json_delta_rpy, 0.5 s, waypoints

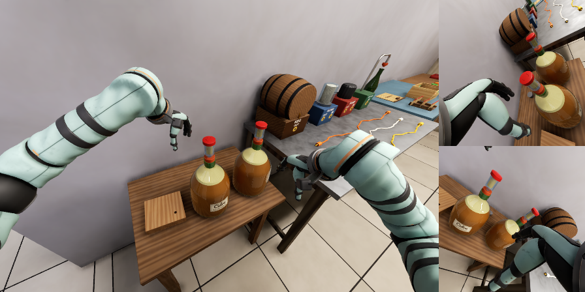R 385 -256 1041, 0 0 -100, 100 0 0, 81, tips 13 -10 103, 18 89 104, 3 90 105. L 542 28 1099, 0 0 -100, -88 47 0, 61, tips 12 -2 104, 18 -76 106, 3 -76 105. Base. Camera 145 -16 1387, 77 -14 -63, -17 -99 2

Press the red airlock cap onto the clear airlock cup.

{"done": true}
